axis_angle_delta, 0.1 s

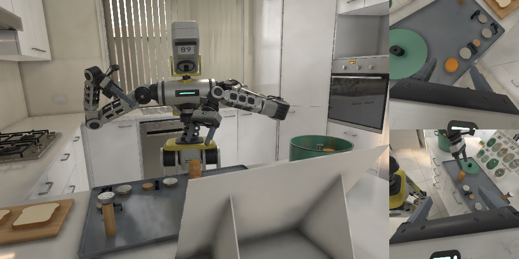R 260 -256 309, 33 76 -56, 91 -11 40, 110. L 436 29 162, 49 -41 -77, -64 -77 0, 80. Base. Camera 1376 -3 430, -97 2 -23, 4 100 -4

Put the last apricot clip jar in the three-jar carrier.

left position: 0.1 -0.1 -0.8
base: 0.0 0.0 0.0
